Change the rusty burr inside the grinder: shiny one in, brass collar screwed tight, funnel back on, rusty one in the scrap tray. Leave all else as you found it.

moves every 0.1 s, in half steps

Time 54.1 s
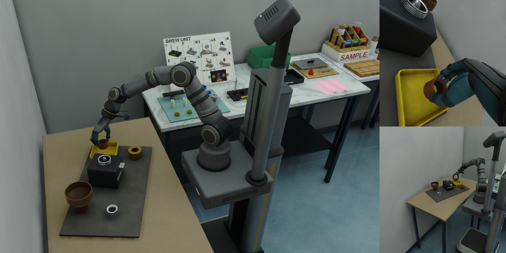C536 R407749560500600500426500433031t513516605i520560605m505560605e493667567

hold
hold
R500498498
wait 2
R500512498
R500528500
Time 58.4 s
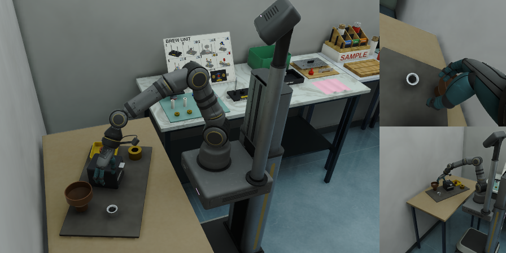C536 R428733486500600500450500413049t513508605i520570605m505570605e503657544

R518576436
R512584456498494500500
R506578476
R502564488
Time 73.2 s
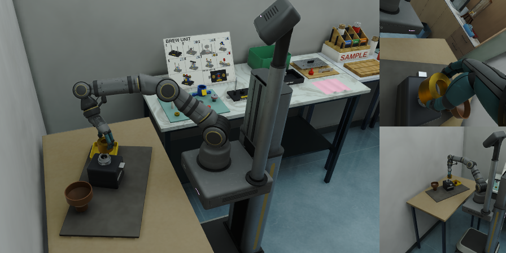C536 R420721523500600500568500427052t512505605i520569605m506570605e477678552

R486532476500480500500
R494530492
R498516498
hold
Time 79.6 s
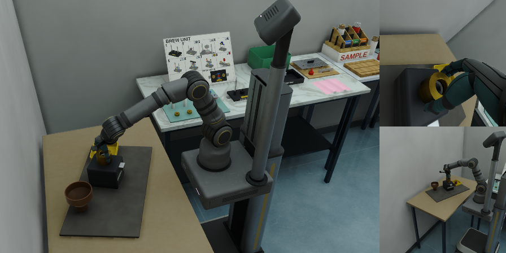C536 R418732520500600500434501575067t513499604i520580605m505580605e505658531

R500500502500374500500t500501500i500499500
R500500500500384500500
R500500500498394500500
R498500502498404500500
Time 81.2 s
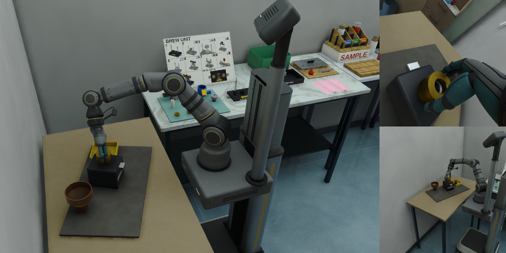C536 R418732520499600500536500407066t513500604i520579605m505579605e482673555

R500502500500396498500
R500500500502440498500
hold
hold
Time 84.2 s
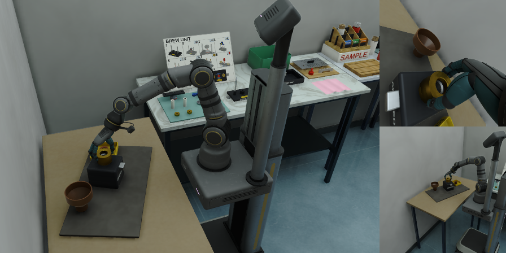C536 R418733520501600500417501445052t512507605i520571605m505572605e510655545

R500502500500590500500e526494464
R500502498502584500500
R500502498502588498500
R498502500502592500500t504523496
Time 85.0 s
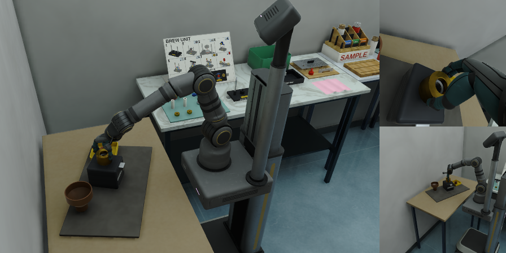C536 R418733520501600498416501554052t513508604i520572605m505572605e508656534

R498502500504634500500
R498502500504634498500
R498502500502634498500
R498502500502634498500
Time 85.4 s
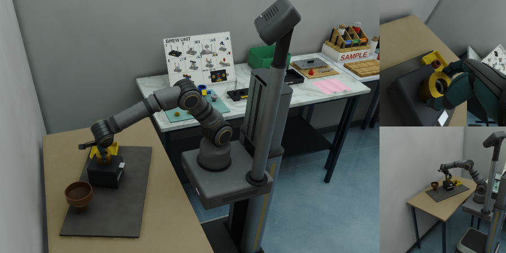C536 R418733520499600499479501598052t513507604i520571605m505572605e494666522

R498502500502614498500
R498502500502572498500
hold
hold
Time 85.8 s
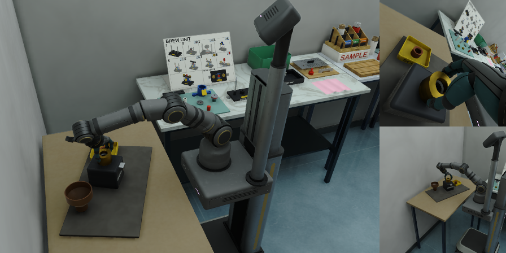C536 R418733520499600500540500592052t513507604i520571605m505572605e484676519

hold
R500500500500498498500t502519498i499491500m500491499
R500500500500494500500t501507500i500496500m500497500
R498498502500490500500t500499500i500501500m500501500
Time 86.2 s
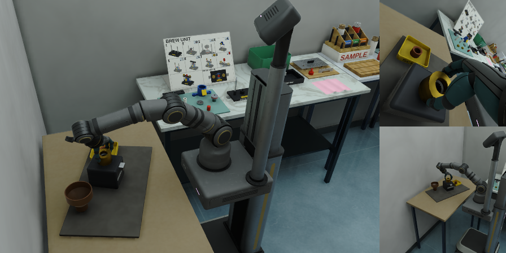C536 R418733520500600500539500592052t513507604i520572605m505572605e484676519

R498498502500482500500t500499500i500501500m500501500
R498498500500462500500t500499500i500502500m500502500
R500500500500438500500t500498500i500502500m500502500
R500498500500406500500t500495500i500505500m500505500
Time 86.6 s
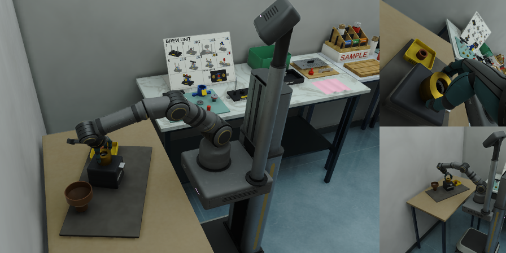C536 R418733520500600500521500598057t513504604i520574605m505575605e488672519

R500498502500384500500t500494500i500506500m500507500
R500498500500370500500t500496500i500503500m500504500
R502498500500364500500m500501500
R500500500500364500500m500499500
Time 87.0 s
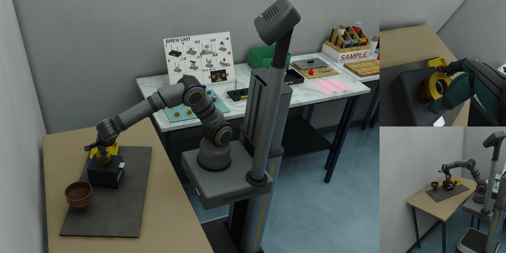C536 R418733520500600500451500587067t513499604i520579605m505580605e502660527

R500500500500364500500t500501500
R500500502500374500500
R500500500498384500500
R500500502498396500500
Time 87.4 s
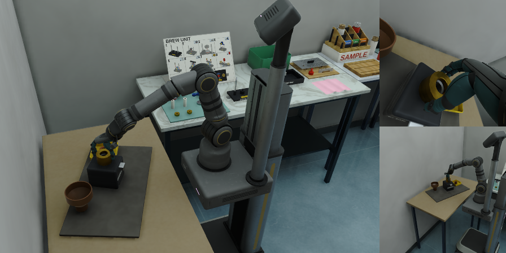C536 R418733520501600500404501528066t513500604i520579605m505579605e512655537

R498500502498404500500
R496498502500410502500
R496498502500412502500e484504532
R496498502500406500500
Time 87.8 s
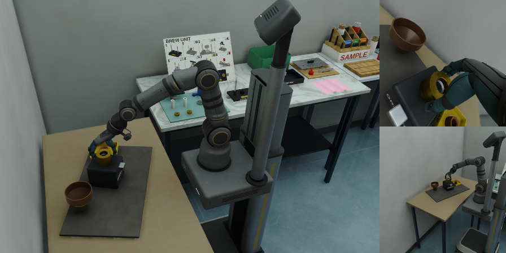C536 R418733520501600501403501474066t513500604i520579605m505579605e513654541

R498498502498400500500e458514548
R498498498498386500500
R498498498498376500500
R498498498498366500500
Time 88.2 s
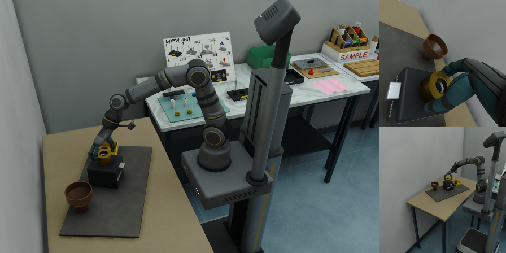C536 R418733520500600501437501422066t513500604i520579605m505579605e504657549

R498500500498362500500
R498500502498362500500
R500502502500364500500
R500502502500364500500
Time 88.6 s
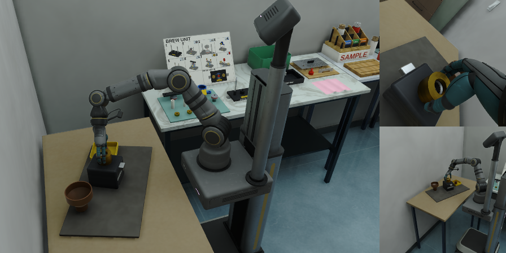C536 R418733520499600500514500401066t513500604i520579605m505579605e487669555

R500502500500364498500
R500500500500392498500
R500500500502436498500
hold
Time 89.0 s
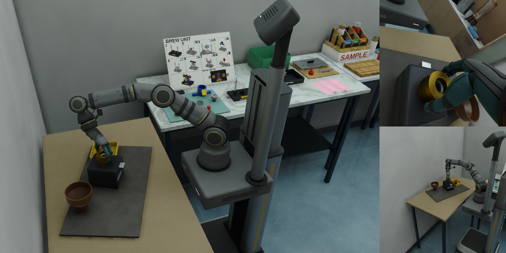C536 R418733520500600500573500431066t513500604i520579605m505579605e473683551

hold
hold
Rt500501500
Rt500506500i500495500m500495500
hold
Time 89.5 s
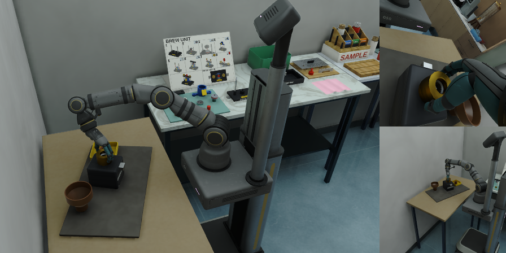C536 R418733520500600500574500433063t513501604i520577605m505578605e473684550

Rt499506500i500495500m500495500
Rt499505500i500495500m500495500
Rt499500500i500495500m500495500
Rt500501500i500499500m501500500
Rt500510500i499496500m500497499
Rt501520499i499492500m500493499
Rt501524497i499489499m500489498
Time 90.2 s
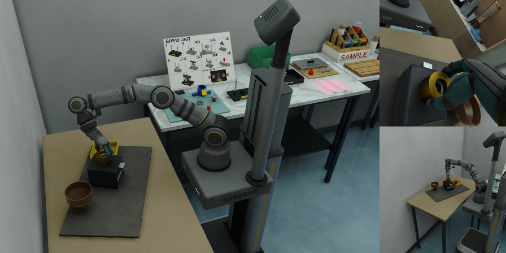C536 R418733520500600500574500432052t513507605i520572605m505573605e473684550

hold
R500500500498508500500t501523496i499488499m500489498
R500502500498522500500
R500502500500546500500
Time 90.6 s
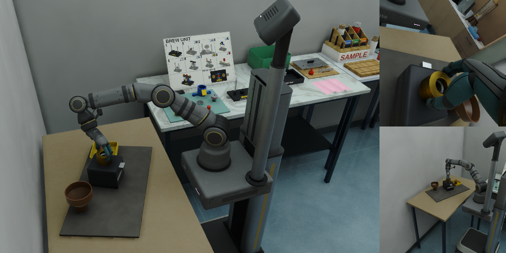C536 R418733520500600500569500427052t513508604i521572605m505572605e474683551

R500502498500570500500
R500502498500594500500
R500502498500612500500
R500502500500622500500
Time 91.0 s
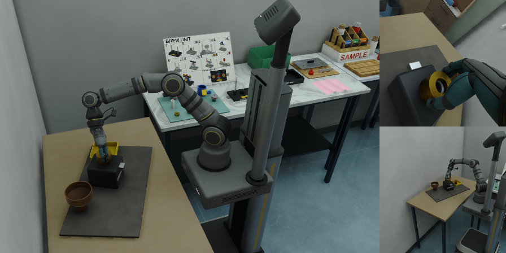C536 R418733520500600500529500404052t513507604i521571605m505572605e483672556

R500502500500628500500
R500502500500628500500
R500502500500628500500
R498504500500626500500
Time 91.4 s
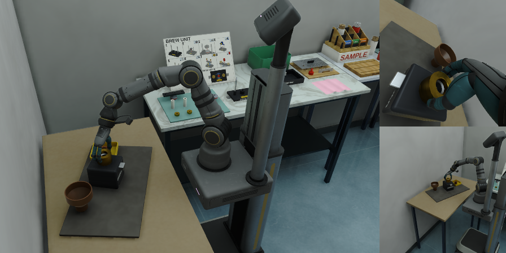C536 R418733520501600500447500415052t512507604i521571605m505572605e500659552

R498504500500624500500
R498504500502616500500
R500504500502602500500
R500504500500590500500e528492462
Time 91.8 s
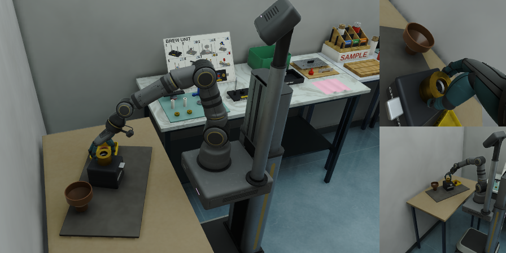C536 R418733520501600500405501467052t512507604i521572605m505572605e511655544

R498504500500584500500
R498504500500586500500
R498504500502588500500t503523497e494504462
R498504500504598500500
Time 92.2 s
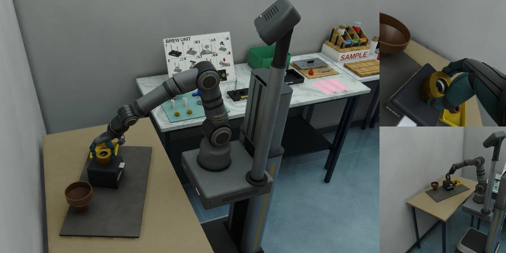C536 R418733520500600498402501518052t512508604i521572605m505572605e513654539

R498504500504612500500
R496504502504624500500
R496504502504628500500
R498504500504602498500
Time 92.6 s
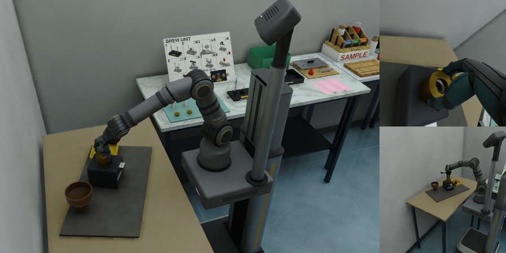C536 R418733520499600499437501578052t513507604i521572605m505572605e507658529

R498504500504560498500
R500504500502524498500
hold
hold
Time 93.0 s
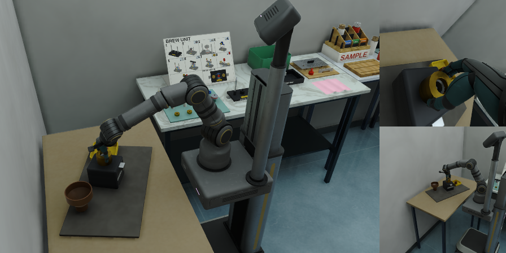C536 R418734520499600499452501588052t513507604i521572605m505572605e503661525

R498504502502502498500
R498504502502510498500
R498504502502522498500
R498504500502530498500
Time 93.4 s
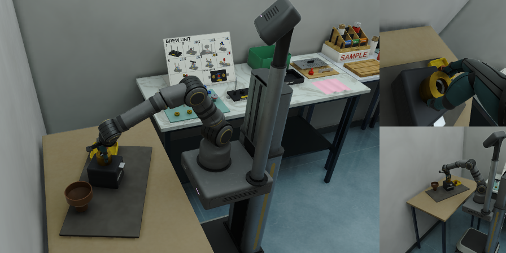C536 R418734520499600499457501590052t512507604i521572605m505572605e502661524

R500504500502534498500t504523497m499489499
R500504502502534498500
R500504502502534498500
R500504502502534498500
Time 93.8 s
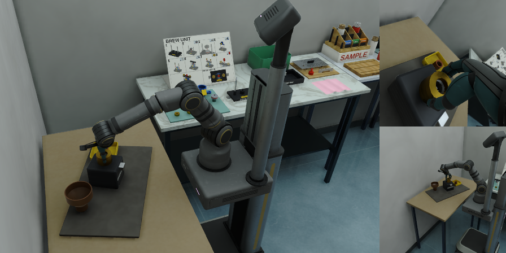C536 R418734520499600499478500597052t512507604i521572605m505572605e498664521

R500504502502536498500
R500504502500536498500
R500504502500536498500
R500504502502536498500
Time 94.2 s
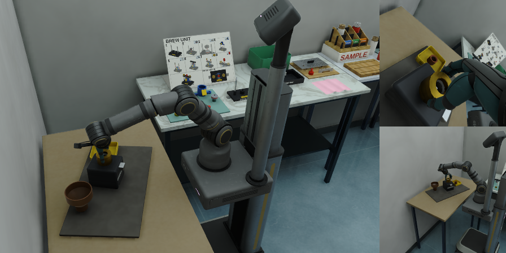C536 R418734520499600499498501600052t511507604i521571605m505572605e494668519

R500504500502534498500t506523497
R500504500502528498500
R502504502500520498500
R500500502500498500500t510523497i497489499m499488498
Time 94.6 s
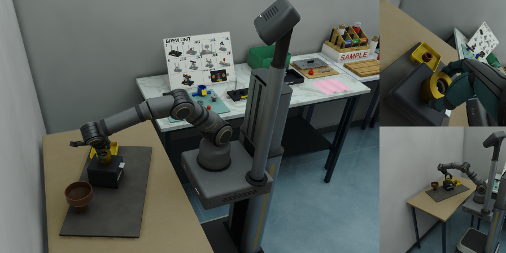C536 R418734520499600500512501599051t509508604i522571605m505573605e491671517

hold
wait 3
Rt508520498m500491499
Rt508519499i497494500
Rt506504502i498509499m500502499
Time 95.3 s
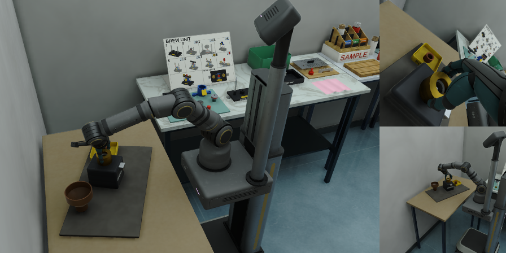C536 R418734520499600500507500600052t511507604i522571605m504572605e492670518

Rt504480497i500526492m500516496
Rt503466488i498534487m499532489
Rt498466485i497525489m499533486
R500498500t496479487i497515492
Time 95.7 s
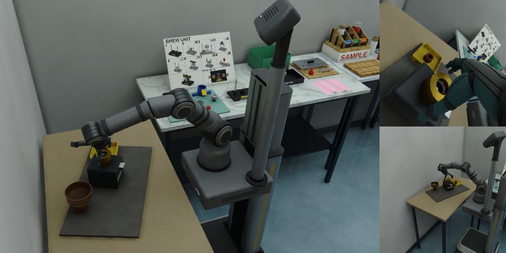C536 R418734520499600500508500600080t515478597i519603595m504601597e491670518

Rt498491492i499507495m500510494
hold
Rt500498498i500502498
R500484502
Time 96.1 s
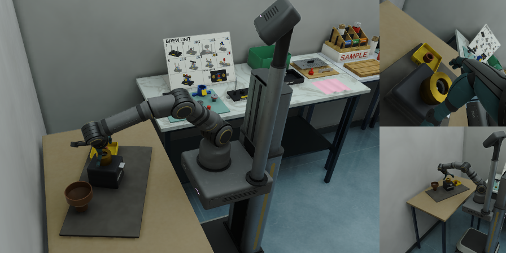C536 R418733520499600500508500600080t513469589i518610590m503610591e491670518

R500464500
R498436494498496502500
R494420484498492504500
R486432468496480508500
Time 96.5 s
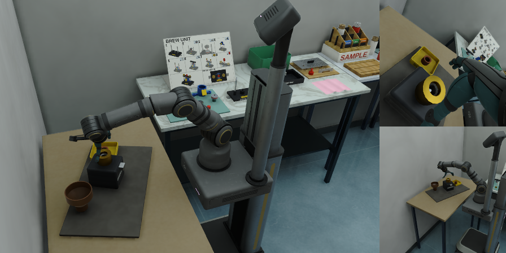C536 R417725519498600499506501600080t513469589i518610590m503610591e493669519

R478458448494470512500
R472488434490462516500
R472502430490460518500
R472512432490458518500
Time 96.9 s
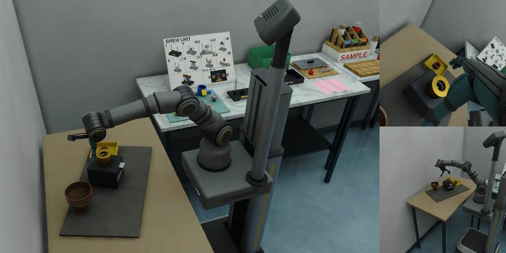C536 R413720509491599493487505599080t513469589i518610590m503610591e495668518

R472514432490458518500
R470514432490458518500
R470514430490458518500
R470514430490458520500
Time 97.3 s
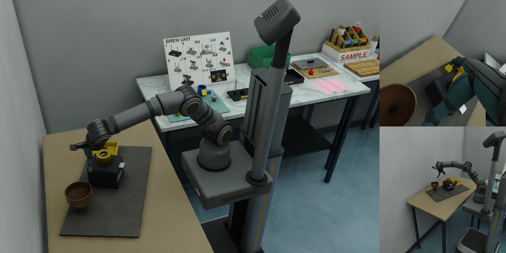C536 R409722498484598486465508593080t513469589i518610590m504610591e497667517

R472516432490458520500
R472526434490460518500
R474540436490462516500
R478552452492472512500
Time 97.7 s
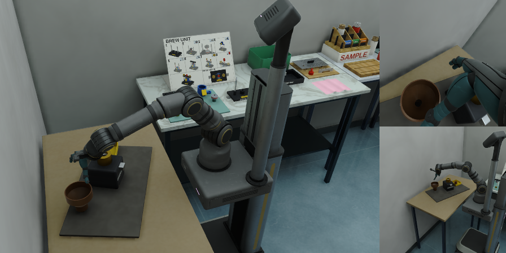C536 R403727484478594475440507580080t513469589i518610590m504610591e498667516

R486556470494482508500
R494540488496492504500
R498522498
hold
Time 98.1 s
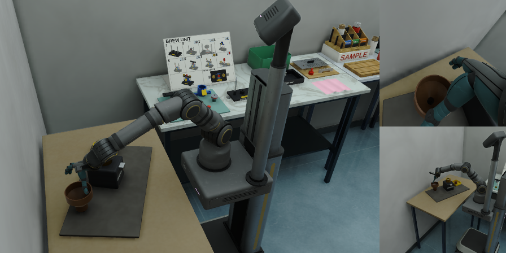C536 R401734480477593470433507574080t513469589i518610590m504610591e497669514

R498500502
hold
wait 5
R500498504
hold
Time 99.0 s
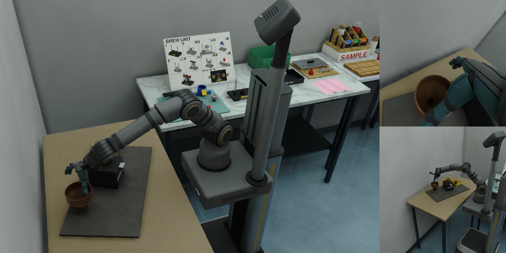C536 R401734480477593470433507574080t513469589i518610590m504610591e497669514

hold
hold
hold
R500512498t500504504i500496504m500496504
R498526498i500495504m500495504
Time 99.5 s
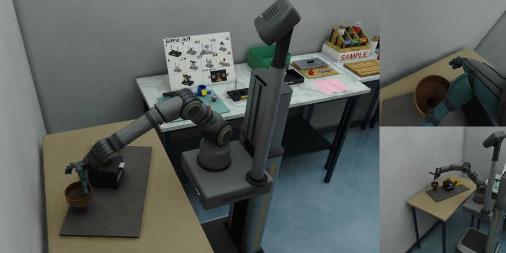C536 R401734480477593470433507574080t513469590i518609590m504610592e497669514

R498540496i500495504m500495504
R498546498500498502500t500501501i500499501m500499500
R500544500t500504502i500496502m500498500
R500538500t500501501i500499501m500500501
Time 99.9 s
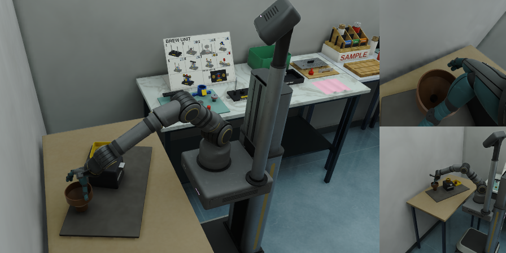C536 R401741479476593470433507574080t513473593i518605594m504606594e496671512

R500524502t500503501i500496502m500498501
Rt500499500i500501500m500500501
R500502502
Ri500502499
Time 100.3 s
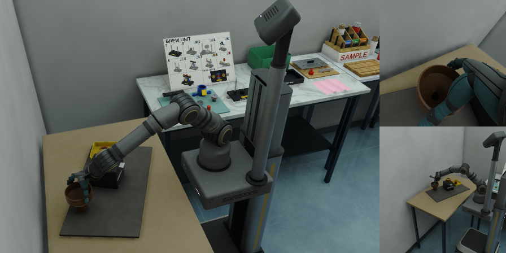C536 R401745479476592470433507574080t513474594i518604595m504605596e495671511

hold
Rt500502501i500496503m500497502
Rt500505503i500494504m500495504
Ri500494504m500495504
Ri500494504m500495504
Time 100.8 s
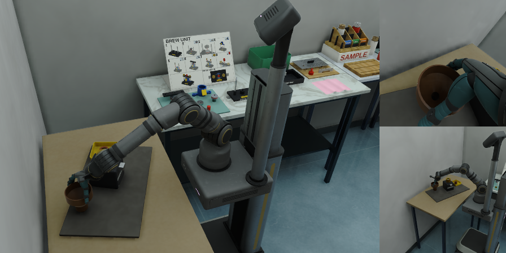C536 R401745479476592470433507574080t513477596i518599598m504601599e495671511

Rt500502501i500495503m500494503
Rt500502501i500495503m500494503
Rt500503502i500494503m500494503
Rt500503502i500495503m500495503
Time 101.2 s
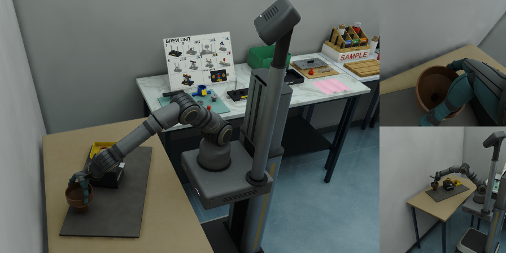C536 R401745479476592470433507574080t513481598i518593602m504594603e495671511

Rt500504502i500495502m500495502
Rt500499499i500500499m500495501
Rm500495501
hold
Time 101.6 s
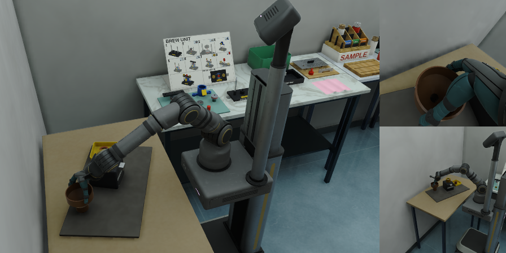C536 R401745479476592470433507574080t513481598i518592602m504588605e495671511

Rt500502501
Rt500511504i500495502m500496500
Rt500518506i500490503m500494501
Rt500518505i499489503m500491501
